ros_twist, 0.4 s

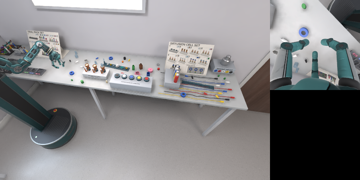R 299 381 140, 1 -1 -100, -98 -17 0, 40, tips 0 -28 152, 25 14 153, -25 14 153. Base. Camera 1306 -390 986, -18 59 -79, 97 25 -3

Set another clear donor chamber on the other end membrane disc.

twist: {linear: {x: 0.000, y: 0.000, z: 0.000}, angular: {x: 0.00, y: 0.00, z: 0.00}}
gripper: {position: 0.040}
thumb: {thumb_x: 0.000, thumb_y: 0.000, thumb_z: 0.000}
index: {index_x: 0.000, index_y: 0.000, index_z: 0.000}
middle: {middle_x: 0.000, middle_y: 0.000, middle_z: 0.000}
cmd_vel: {linear: {x: -0.095, y: -0.001}, angular: {z: 0.029}}
